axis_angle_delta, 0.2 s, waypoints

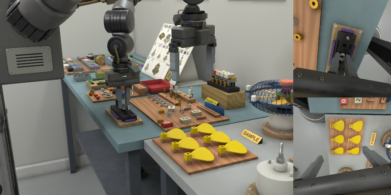R 450 -351 1074, 0 0 -100, 95 31 0, 110. L 334 -26 906, 0 1 -100, -100 -7 0, 16. Base. Camera 69 -1175 1274, 28 92 -28, 95 -30 -3

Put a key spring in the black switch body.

right position: 0.0 0.0 0.0
left position: 0.0 0.0 -0.5; rotation: -0.96 -0.27 0.01 0.5; gripper: 0.0
base: 0.0 0.0 0.0
